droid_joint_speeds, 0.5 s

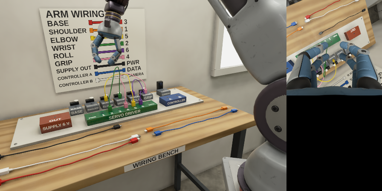R joints 42 34 73 20 78 -62, 814 -347 259, 16 31 -94, 94 23 24, 29, tips 18 -23 146, 18 23 147, -18 22 147, -18 -23 147. Torso joints 380. Camera 481 345 376, 24 -91 -34, -97 -24 -4

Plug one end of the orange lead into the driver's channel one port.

[0.23, -0.14, 0.48, 0.41, -0.01, 0.07, 0.76, 0.000, 0.000, 0.000, 0.000, 0.000, 0.000, 0.000, 0.000, 0.000, 0.000, 0.000, 0.000, 0.000]
